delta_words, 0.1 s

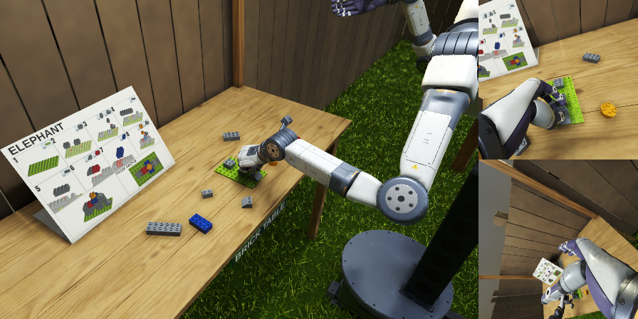R 373 252 1211, -79 -7 -61, -58 41 70, 96, tips 15 -12 123, 21 106 124, 4 106 125, -13 107 122, -28 104 102. L 50 680 826, 13 93 34, 92 1 -40, 8, tips 14 -34 124, 25 -57 124, 2 -56 125, -10 -43 56, -22 -42 51. Base. Camera 735, 0 62 79, 100 0 0

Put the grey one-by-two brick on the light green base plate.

R right 0 L down 1 tipaway 0 close 8t504470487i496513494m503517490r500500500l501500500
